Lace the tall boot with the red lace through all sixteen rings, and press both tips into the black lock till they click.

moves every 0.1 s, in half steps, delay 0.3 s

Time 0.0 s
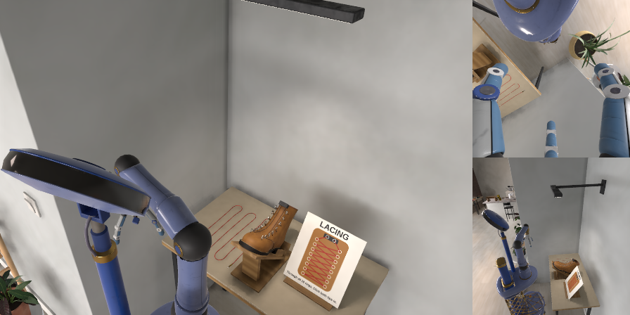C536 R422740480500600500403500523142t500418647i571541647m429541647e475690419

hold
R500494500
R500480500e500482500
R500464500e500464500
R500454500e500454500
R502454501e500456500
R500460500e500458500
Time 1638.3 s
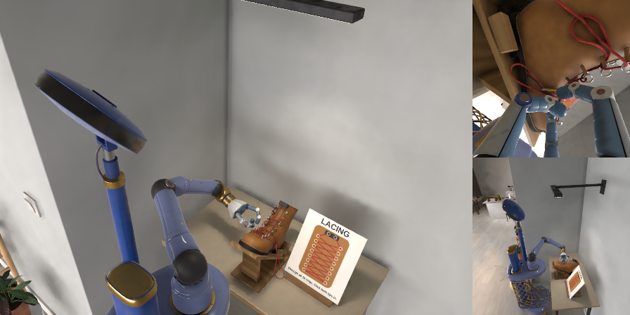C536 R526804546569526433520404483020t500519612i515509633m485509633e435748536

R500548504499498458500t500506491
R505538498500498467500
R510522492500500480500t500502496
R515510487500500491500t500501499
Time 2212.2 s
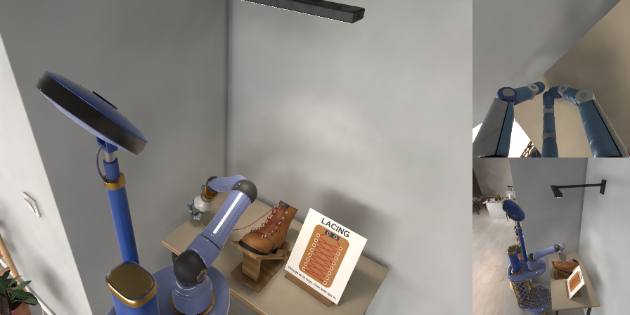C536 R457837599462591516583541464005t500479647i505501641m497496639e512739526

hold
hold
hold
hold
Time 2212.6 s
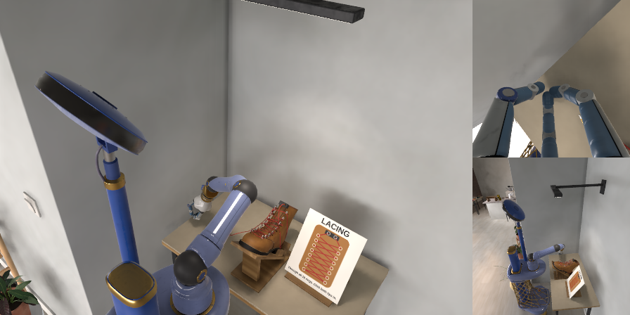C536 R457837599462591516583541464005t500479647i506501642m496496639e512739526

hold
hold
hold
hold
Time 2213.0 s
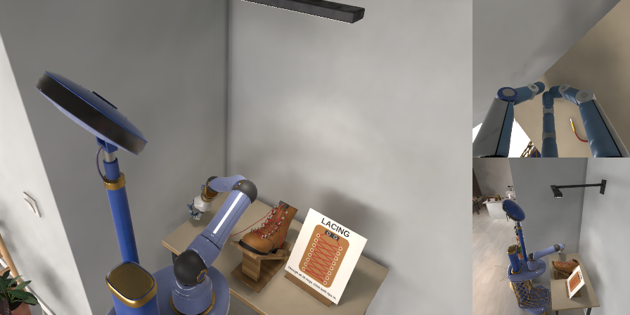C536 R457837599462591516583541464005t500479647i506501642m496496639e512739526

hold
hold
hold
hold
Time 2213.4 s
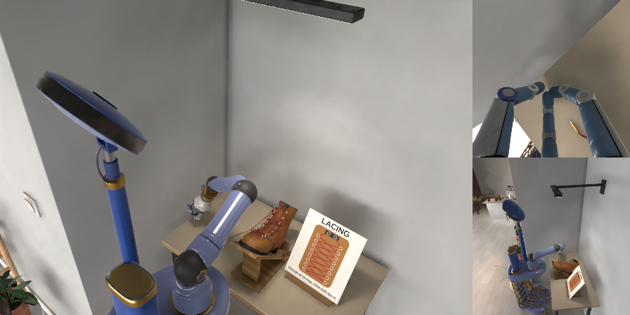C536 R457837599462591516583541464005t500479647i506501642m496496639e512739526

hold
hold
hold
hold
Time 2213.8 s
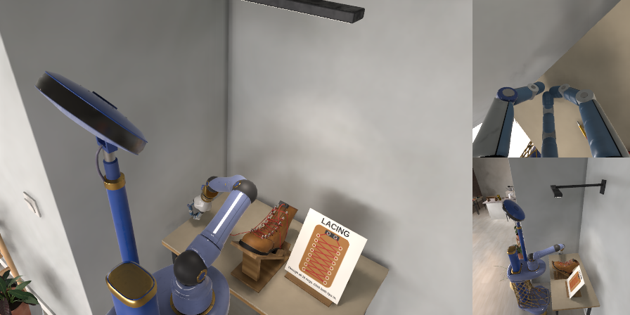C536 R457837599462591516583541464005t500479647i506501642m496496639e512739526

hold
hold
hold
hold
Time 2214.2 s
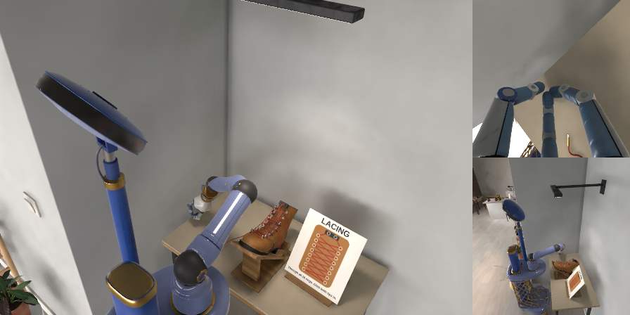C536 R457837599462591516583541464005t500479647i506501642m496496639e512739526

hold
hold
hold
hold
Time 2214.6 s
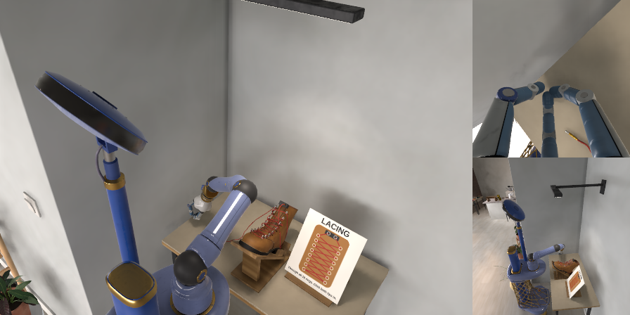C536 R457837599462591516583541464005t500479647i506501642m496496639e512739526

hold
hold
hold
hold
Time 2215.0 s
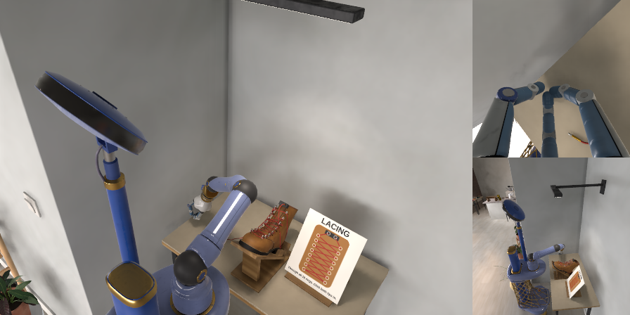C536 R457837599462591516583541464005t500479647i506501642m496496639e512739526

hold
hold
hold
hold
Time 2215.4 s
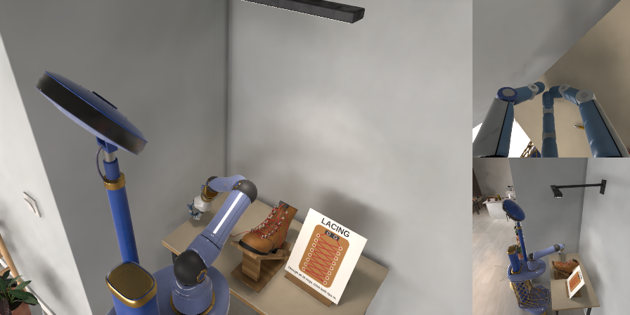C536 R457837599462591516583541464005t500479647i506501642m496496639e512739526

hold
hold
hold
hold
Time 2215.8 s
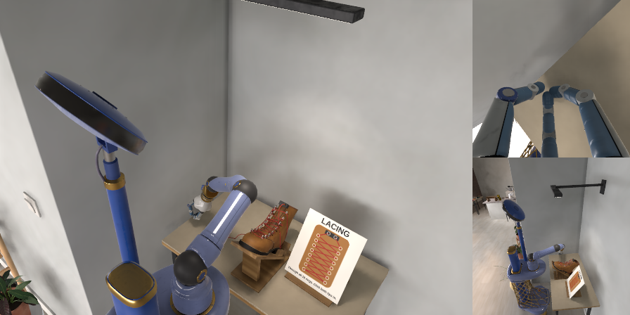C536 R457837599462591516583541464005t500479647i506501642m496496639e512739526

hold
hold
hold
hold
